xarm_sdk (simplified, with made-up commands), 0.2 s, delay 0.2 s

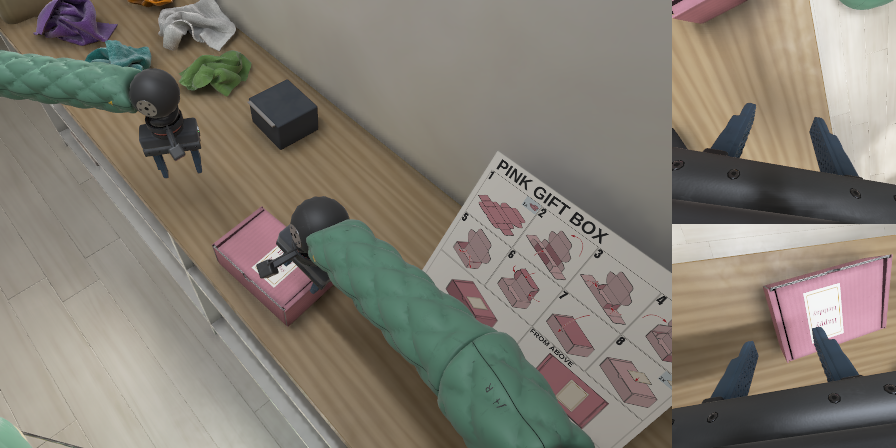R 653 -146 185, 2 25 -97, 8 96 25, 60. L 694 233 163, 0 0 -100, -77 64 0, 60. Base. Camera 310 -502 1037, 45 36 -82, 63 -78 0
right.set_servo_cartesian([652.7, -146.1, 185.1, 165.5, -0.1, 175.2])
right.set_gripper_position(465)
left.set_servo_cartesian([694.0, 232.9, 162.7, 179.9, -0.2, -129.6])
left.set_gripper_position(463)
base.move(0.0, 0.0, 0.0)

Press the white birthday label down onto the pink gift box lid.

right.set_servo_cartesian([653.0, -153.3, 187.3, 164.7, -0.1, 175.2])
left.set_servo_cartesian([694.3, 234.2, 162.3, 179.9, -0.3, -129.6])
base.move(-0.1, 0.0, 0.0)
